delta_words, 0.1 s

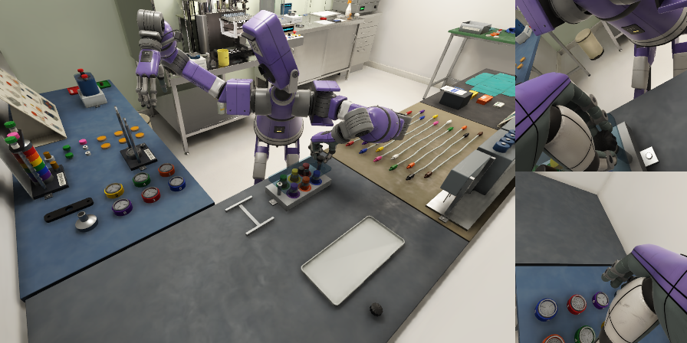R -323 365 820, 0 100 0, -7 0 -100, 96, tips 15 -12 123, 21 106 124, 4 106 125, -13 107 122. L 238 571 764, 0 100 1, 68 1 -73, 20, tips 15 -29 124, 24 -64 125, 6 -64 125, -11 -44 55. Base. Camera 672, 1 64 77, 100 -1 0

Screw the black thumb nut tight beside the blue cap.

R right 0 L right 0 cw 3 close 15t500484495i499510498m500507497r500500500 B500500500
